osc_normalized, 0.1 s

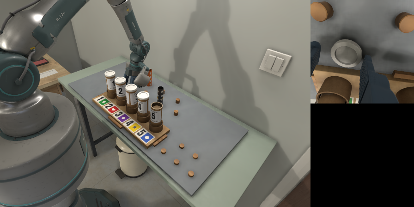R 459 255 43, -26 -4 -96, 16 -99 0, 66. Base. Camera 191 -571 667, 35 69 -63, 90 -43 3

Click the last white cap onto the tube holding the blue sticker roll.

[-0.002, 0.003, -0.023, 0.000, 0.000, 0.000, -0.47, 0.000, 0.000, 0.000]
